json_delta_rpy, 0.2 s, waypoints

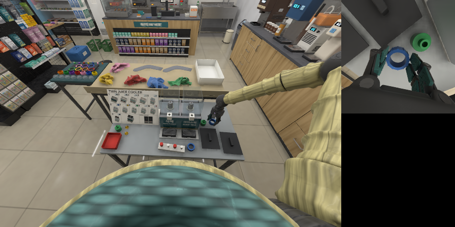R 703 -342 69, 0 0 -100, 82 58 0, 56. Base. Head 1 50. Camera 128 1 849, 64 2 -77, 3 -100 0

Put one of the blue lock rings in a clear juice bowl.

{"arm": {"position": {"x": -18.1, "y": 10.0, "z": 50.3}, "rotation": {"roll": 0.0, "pitch": 0.0, "yaw": 6.0}, "grip": 0.41}}
